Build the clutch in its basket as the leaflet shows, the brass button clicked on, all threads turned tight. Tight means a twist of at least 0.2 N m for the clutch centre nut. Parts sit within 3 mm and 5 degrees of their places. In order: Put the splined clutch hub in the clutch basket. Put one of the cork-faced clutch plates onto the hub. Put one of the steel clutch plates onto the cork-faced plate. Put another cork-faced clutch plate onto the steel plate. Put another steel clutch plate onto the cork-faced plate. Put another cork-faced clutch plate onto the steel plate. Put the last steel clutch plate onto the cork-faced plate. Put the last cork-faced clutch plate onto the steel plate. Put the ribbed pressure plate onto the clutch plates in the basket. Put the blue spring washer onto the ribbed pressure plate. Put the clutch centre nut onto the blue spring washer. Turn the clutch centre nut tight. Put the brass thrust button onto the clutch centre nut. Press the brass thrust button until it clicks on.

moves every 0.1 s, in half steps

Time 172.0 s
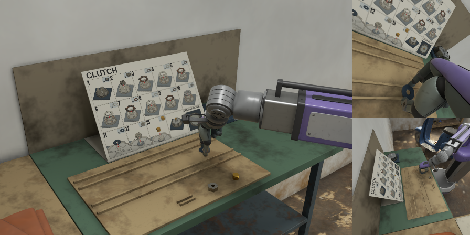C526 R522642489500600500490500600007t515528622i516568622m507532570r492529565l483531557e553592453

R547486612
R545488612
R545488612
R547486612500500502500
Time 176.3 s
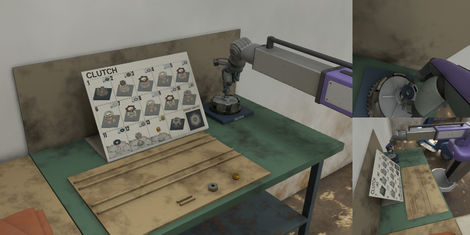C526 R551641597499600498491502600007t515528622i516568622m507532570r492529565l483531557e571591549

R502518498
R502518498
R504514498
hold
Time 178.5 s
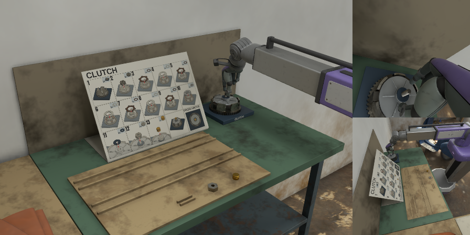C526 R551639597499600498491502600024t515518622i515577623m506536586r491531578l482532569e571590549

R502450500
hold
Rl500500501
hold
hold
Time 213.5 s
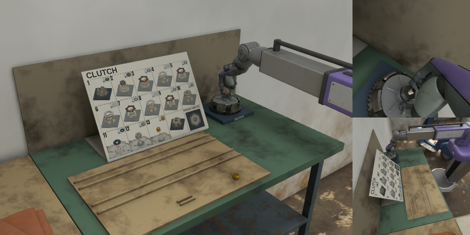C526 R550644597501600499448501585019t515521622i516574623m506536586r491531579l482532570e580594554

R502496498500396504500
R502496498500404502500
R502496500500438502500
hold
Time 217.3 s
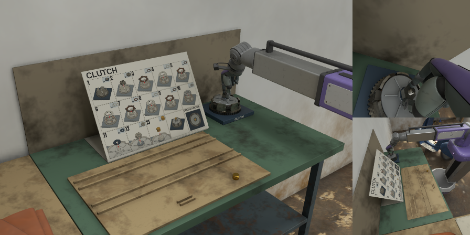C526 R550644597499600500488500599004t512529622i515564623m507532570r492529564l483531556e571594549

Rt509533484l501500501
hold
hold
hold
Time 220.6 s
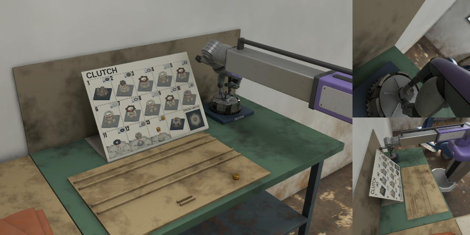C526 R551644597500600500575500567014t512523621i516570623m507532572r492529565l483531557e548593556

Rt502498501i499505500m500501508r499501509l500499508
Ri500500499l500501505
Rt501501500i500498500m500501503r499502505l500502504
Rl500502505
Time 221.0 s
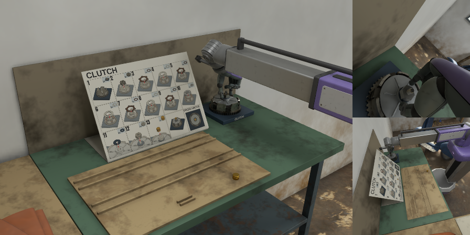C526 R551644597500600500575500567018t514520622i515574623m507533581r492530575l482531566e548593556

Rm499501503r500501503
Rm499501503l500500503
Rm500501503
Rm500501503
R502498500500494500500m500501502
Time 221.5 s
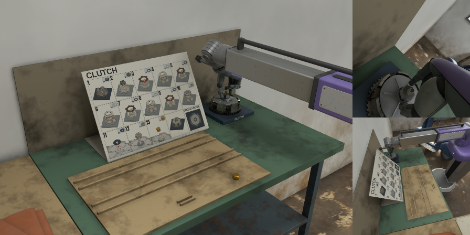C526 R551644597500600500575500567019t515521622i515574623m506535586r492531578l482532570e548593556

R502498500500464500500m500502502
R502498500500428500500
R502498498500406502500
R502496498500400502500
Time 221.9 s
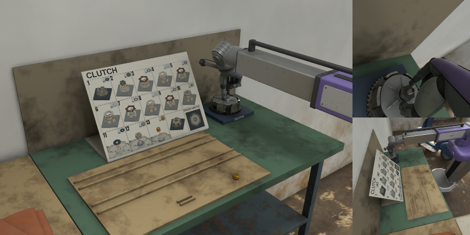C526 R551644597500600499537501593020t515521622i515574623m507537587r492531578l482532570e557594551

R502496500500400502500
R502496500502398502500
R502498500502400502500
R502496498500400502500
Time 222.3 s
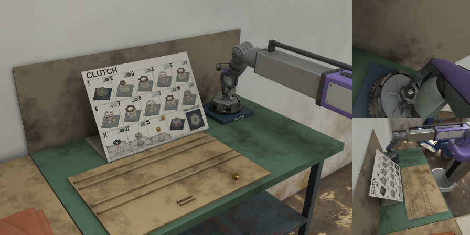C526 R550644597501600500471501596020t515521622i515574623m507537587r492531578l482532570e573594550

R502496500500400502500
R502496500500400504500
R502496500500400504500
R502496498500400502500
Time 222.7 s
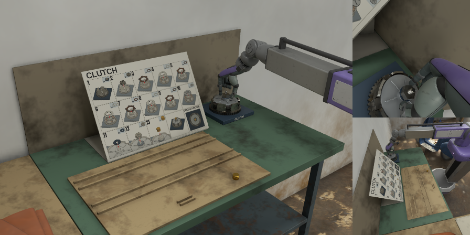C526 R550644597501600500418501558020t515521622i515574623m507537587r492531578l482532570e585594559

R502496498498398502500
R500496498498404502500
R502496500498436504500
hold
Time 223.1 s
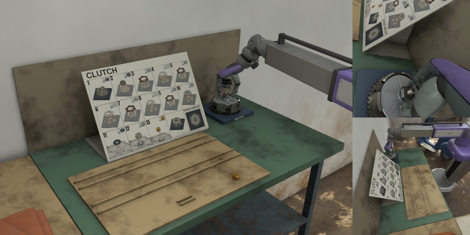C526 R550644597500600500400500509020t515521622i515574623m507537587r492531578l482532570e588593574

hold
hold
R502498500500500500500
Rt500503500i500494500
Rt500504500i500493499
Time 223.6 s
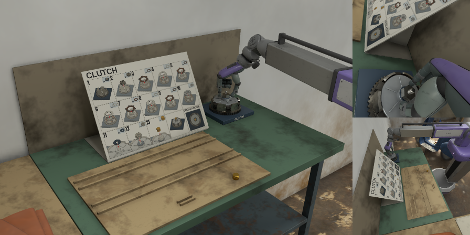C526 R550644597500600500400500508017t515522622i515571623m507537587r492531578l482532570e589594575

Rt500504500i500493499
Rt500504500i500495499
Rt500504500i500504500
Rt500504500
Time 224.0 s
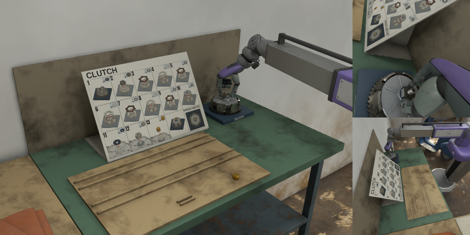C526 R550644597500600500400500508011t515527622i515569622m507537587r492531578l482532570e588594575

Rt500504500i500505500
Rt500502500i500504500
Rt501511496i501491499m500499498r500500498l501500499
Rt503523491i503477495m500498496r500499496l501499497
Rt504532485i505468490m500498496r500499496l502499496
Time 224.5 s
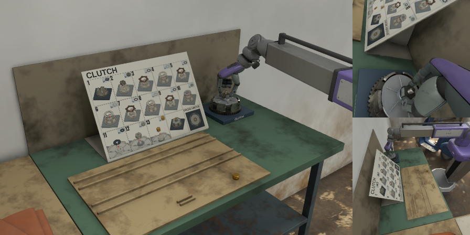C526 R551644597500600500400500508007t515530621i516567622m507536585r492531577l482532569e589594575

Rm500498496r500499496l502499496
Rt504532485i505472490m500498496r500499496l502500496
Rm500498496r500499496l501500496
Rm500499496r500499496l501499496
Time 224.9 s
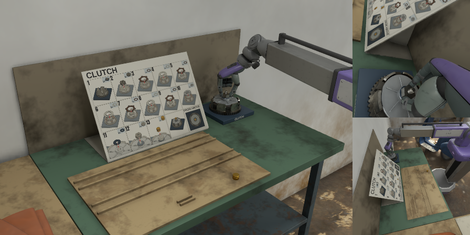C526 R551644597500600500400500508004t515531621i515566622m507533581r492530572l483531563e589594575

Rm500499496r500499496l501499496
Rm500499496r500499496
R500496498500504500500m500499496r500499496
R500498498500522500500m500499496r500499496l500501499
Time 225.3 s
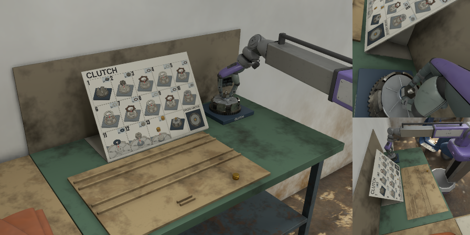C526 R551644597500600500400500509004t515531621i516566622m507532576r492528568l484530559e589594575

R500498498500544500500
R500498500500560500500m500500497r500500497l500501499
R500496500500564500500
R500496502500564500500
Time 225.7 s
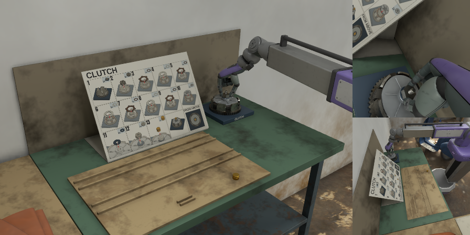C526 R550644597500600499409500541003t510531621i517566622m507532572r492528566l483531557e588594566

R500498502502564500500t511532484m500500498r500501498
R502496504502564500500
R502496504502564500500t515532484r500501498
R504496504502566500500
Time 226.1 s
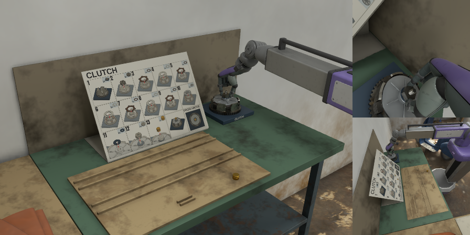C526 R550644597499600499433500574002t506531621i518565622m507532570r492529565l483531557e583594557

R504496504502562498500
R504496504502542498500t520532484r499500498
R506496503502520500500
Rt522533483
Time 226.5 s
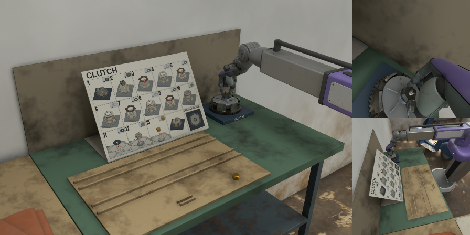C526 R550644597499600500455500590002t504531620i519564622m507532570r492529564l483531557e579594552

hold
Rt523533483
Rt513518494i500487496r500500499
Rt499500500i500499500r501500500l501500500
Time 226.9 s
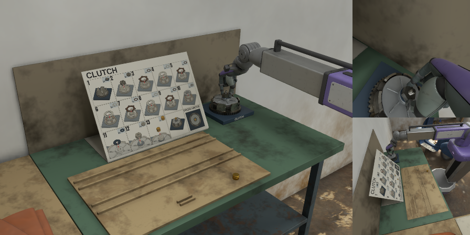C526 R550644597499600500456500590003t505531621i519564622m507532570r492529564l483531557e579594552

Rt499500500i500501500r499500500l501500500
Rt500500499r499500500l500500501
Rt501500500i499500500l499500500
Ri499500500
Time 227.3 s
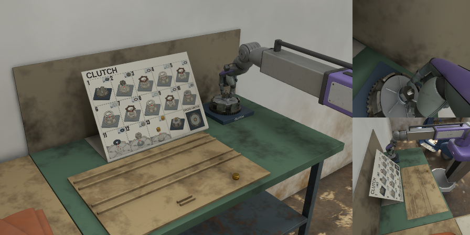C526 R550644598499600500457499590006t504529621i519567623m507532570r492529565l482531557e579594552

Rt501495500i500504501m500500501l501500501
Rt505493500i499509500m500501508r500500503l501500506
Rt507492501i497511500m500502511r500499506l500500509
Rt507495501i497507500m500502511r500502509l500500508
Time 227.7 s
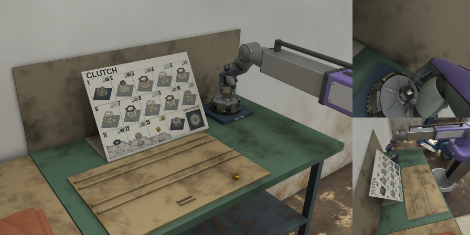C526 R550644597500600500457500590017t509522621i517576623m507533577r492528569l482530561e579594552

Rt505498501i498502500m499503508r500502506l500501507
Rt503500500i499499500m499502506r500502505l500502505
Ri500498500m500501503l500502504
Ri500498500m500501502r500501503
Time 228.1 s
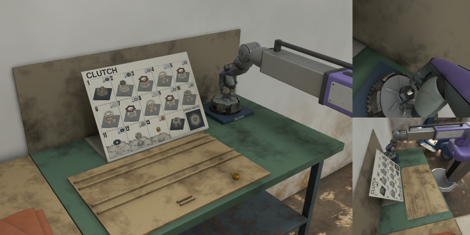C526 R550644597500600500457500590020t514521622i515577623m506536586r492531578l482532569e579594552

Rt501500500i500497500
Ri500497500l500500501
Rl500500501
R502494498i499497500
R501472494t501501500i500496500
R503450486t501508499i501490499m500500498r500499498l501500499
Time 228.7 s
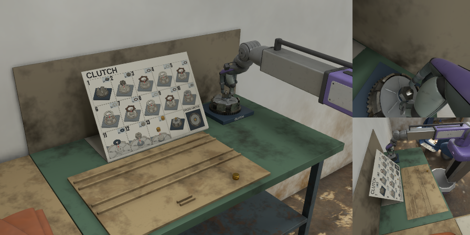C526 R550641597500600500457500590018t515521622i515571623m506536586r492531578l482532570e579593552

R508446455500504500500t500502500i500499500m500501500r499500500l500500501
R513460424498510500500m500500501
R514476398498516500500l500500501
R515488388500522500500i500502500
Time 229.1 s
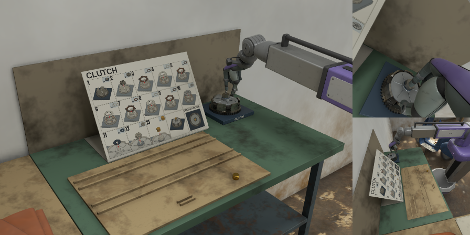C526 R552634582499600500464500593016t515523622i515571623m506536587r491531579l481532570e580586539

R513498382500524498500
R509500383500526498500
R504504381498530500500
R501508381498532500500
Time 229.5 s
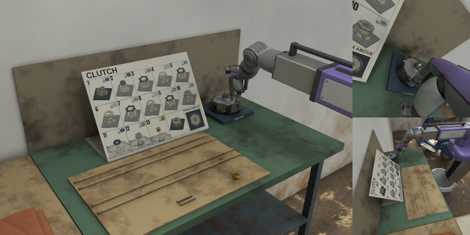C526 R554635559499600500482500598016t515523622i515572623m506536587r491531579l481532570e579586516

R495512384498532500500
R491516384500532498500
R489518385500534498500
R489518385498534498500
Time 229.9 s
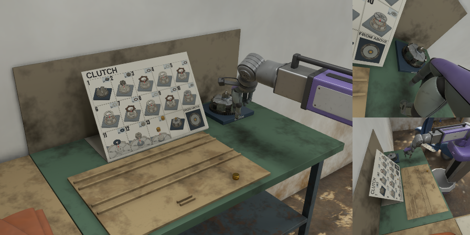C526 R552638537500600501504499600016t515523622i515572623m506536587r491531579l481532570e574589495

R489518383498534500500
R487518387498532500500
R487518385498532500500
R487518387498532500500
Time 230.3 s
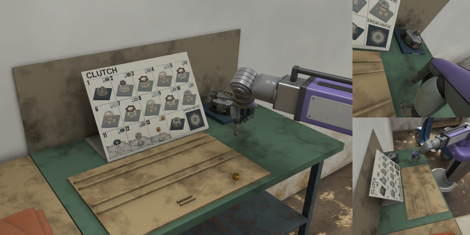C526 R549641515499600501525500597016t515523622i515572623m506536587r491531579l481532570e568592475

R489518385498530498500
R487520387498530498500
R487520391498526498500
R488520395498524500500
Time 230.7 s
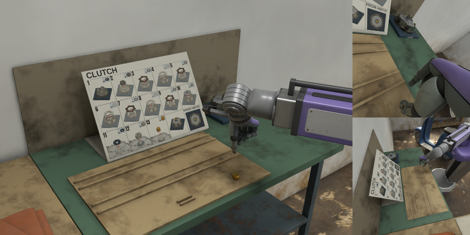C526 R547645493500600501543499590016t515523622i515572623m506536587r491531579l481532570e562595459

R491522408498520500500
R495524424498516500500
R496524442498512500500
R498520456498508500500
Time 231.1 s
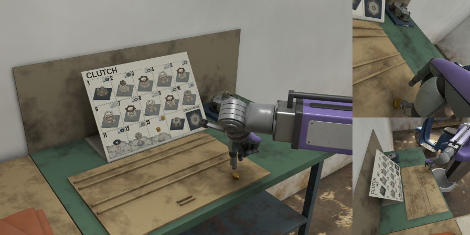C526 R545650479500600501552499585016t515523622i515572623m506536587r491531579l481532570e559598447

R499514474
hold
hold
R500498502498500500500
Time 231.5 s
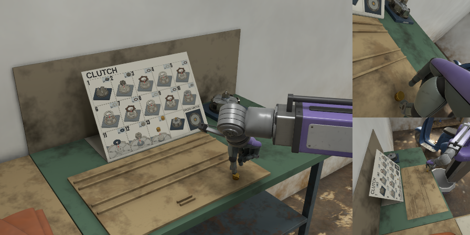C526 R545651477500600500553500585016t515523622i515572623m506536587r491531579l481532570e558600444

hold
R500504502
R498512502
R498520502
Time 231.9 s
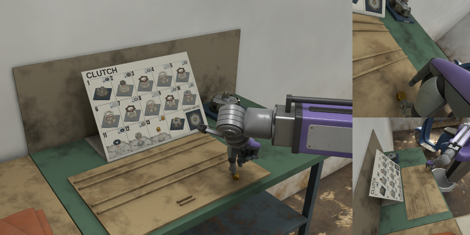C526 R545653477500600500553500585016t515523622i515572623m506536587r491531579l481532570e558600445

R500526502
R502528500
R502526500
R502518500
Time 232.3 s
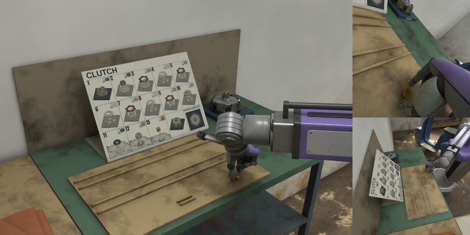C526 R544658477500600500553500585016t515523622i515572623m506536587r491531579l481532570e557605445

hold
hold
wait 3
R500500502
hold
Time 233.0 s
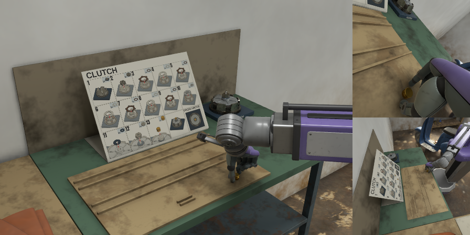C526 R545659477500600500553500585016t515523622i515572623m506536587r491531579l481532570e557606445

hold
hold
Rt500502500i500497500
Rt500505500i500494499
Ri500493499
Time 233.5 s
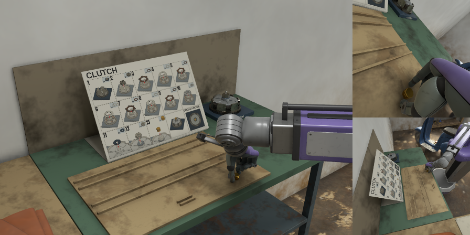C526 R544659478500600500553500585013t515525622i515569623m506536587r491531579l481532570e557606445

Rt500504500
Rt500504500i500500501
hold
Rt500504500i500500501
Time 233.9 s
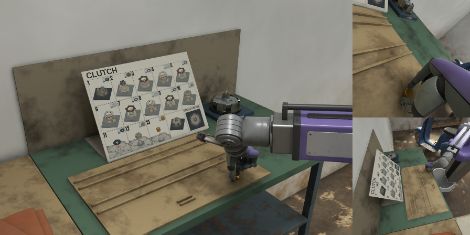C526 R544659478500600500553500585007t515530622i515566623m506536587r491531579l481532570e557606445

Rt500504500i500496499
Rt500504500i501495499
Rt500504500i500497500
Rt500504498m500500499r500500499
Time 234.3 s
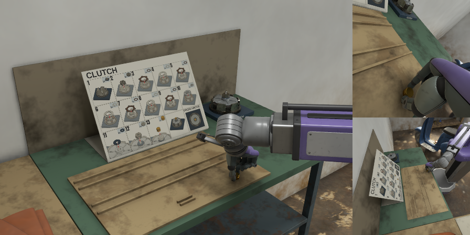C526 R544659478500600500553500585003t515532622i516564622m506536587r491531579l481532570e557606445

Rt501510496i501493499m500499496r501499496l501500497
Rt501514495i502486497m500498496l502499496
Rm500498496r500499496
Rt501515495i502485496m500498496r500499496l502500496
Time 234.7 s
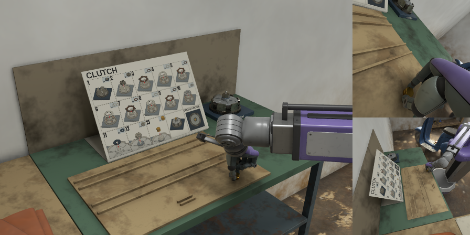C526 R544659478500600500553500585000t515533622i516563622m506534583r492531575l483531567e557606445

Rm500498496r500499496l502500496
Rm500499496r500499496l501499496
Rm500499496r500499496l501499496
R502490502m501499496r500499496l500499496
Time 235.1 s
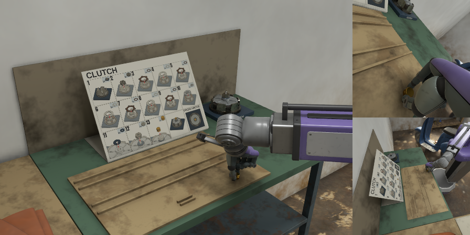C526 R544659478500600500553500585000t515534622i516563622m506533578r492529571l484530562e557606445

R502474502m501499496r500499496
R502458500m500499496r500499496l500500498
R502446500m500499496r500500496l500501498
R502452500
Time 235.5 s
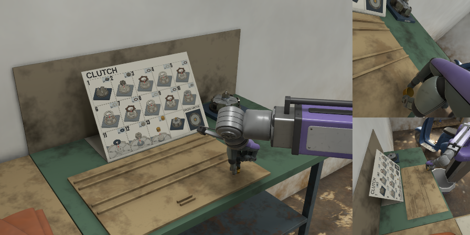C526 R544652478500600500553500585000t515534622i516563622m507532573r492528567l483530558e557601445

Rm500500497r500500497
R502492500
Rt502516495m500501498r500500497
hold
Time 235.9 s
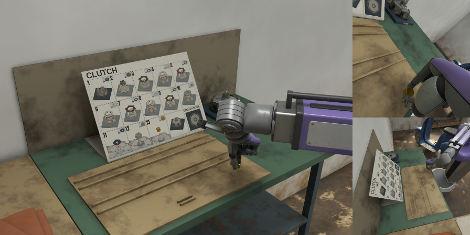C526 R544649478500600500553500585000t515534622i516563622m507532571r492528565l483531557e557598445

R502496504
R504486520
R506474540500498500500
R509470569500494500500
